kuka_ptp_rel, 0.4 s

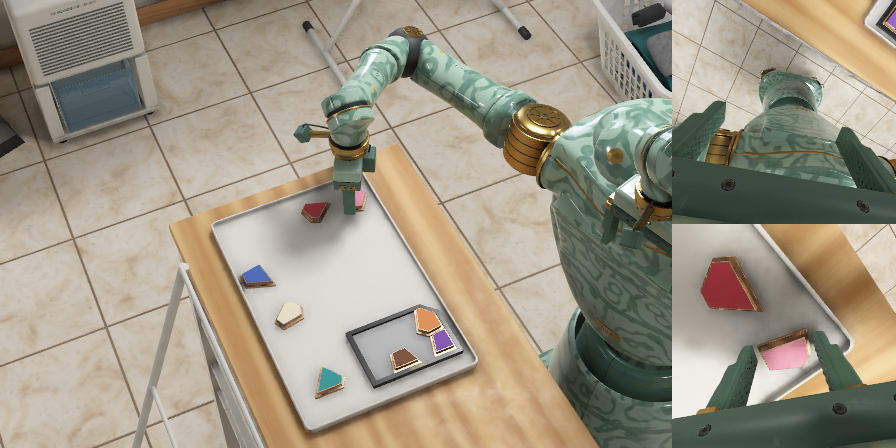R joints 121 92 -80 122 -131 139 25, 397 -434 24, 0 0 -100, -73 -69 0, 57. L joints 165 29 -81 95 -95 151 -158, 329 114 300, 0 0 -100, 0 -100 0, 110. Torso joints 152. Camera 1222 577 1530, -39 -50 -77, -76 65 -4

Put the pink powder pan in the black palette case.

R: PTP_REL {A1 -0.12, A2 -0.12, A3 0.01, A4 -0.31, A5 -0.12, A6 0.13, A7 -0.28}
R: GRIP(38.8)
